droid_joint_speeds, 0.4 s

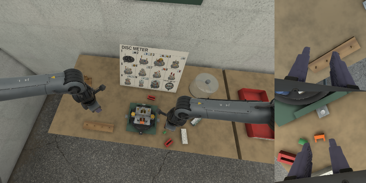R joints 83 31 -125 109 -55 -17 -92, 364 -163 66, 0 0 -100, 97 -24 0, 34. L joints 89 51 -116 114 -66 -11 -75, 395 265 145, 0 0 -100, -72 -70 0, 40. Torso joints 545. Base. Head 7 66. Camera 219 7 835, 40 5 -91, 12 -99 0

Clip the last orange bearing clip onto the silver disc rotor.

[-0.22, -0.08, -0.05, -0.26, 0.19, -0.07, -0.12, 0.64, 0.00, 0.00, 0.00, 0.00, 0.00, 0.00, 0.00, 0.58, 0.001, 0.000, 0.000, 0.000, 0.00, 0.00]
